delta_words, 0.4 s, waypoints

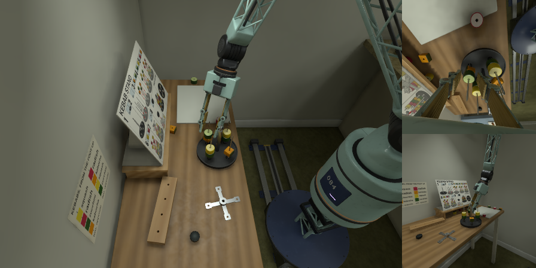R 75 770 672, -18 90 -40, 91 0 -42, 53. Base. Camera 874, 4 77 64, 100 -5 0

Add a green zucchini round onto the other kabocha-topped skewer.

R right 1 up 7 away 3 tipaway 0 close 1 B500500500
